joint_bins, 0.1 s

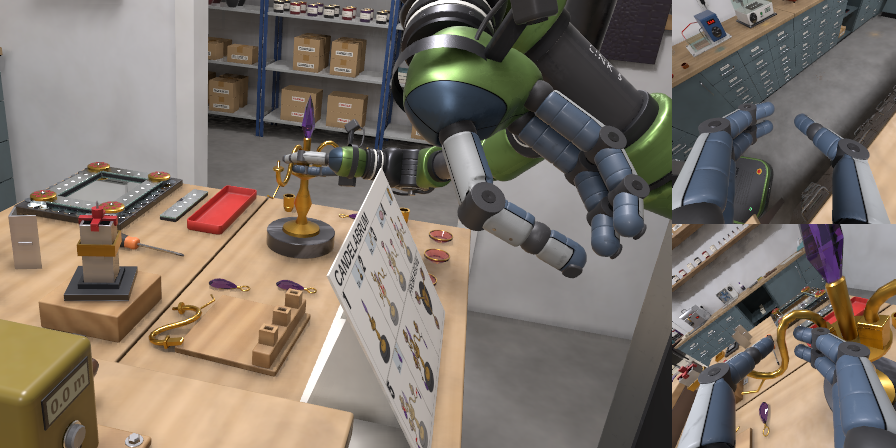R joints 86 -1 67 105 -76 -1, 294 -685 213, 61 -77 -19, -75 -50 -43, 22, tips 0 -20 145, 12 19 146, -12 19 147. L joints -28 20 106 -59 -104 160, 514 189 468, -20 82 -54, 97 10 -21, 22, tips 0 20 146, 12 -19 147, -12 -19 147. Torso joints 834. Base. Camera 797 408 602, -45 -80 -39, -89 45 9

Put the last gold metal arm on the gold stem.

129 126 131 127 127 129 44 128 128 128 128 128 128 128 128 128 128 128 128 128 128 128 45 128 128 128 128 128 128 128 128 128 128 128 128 128
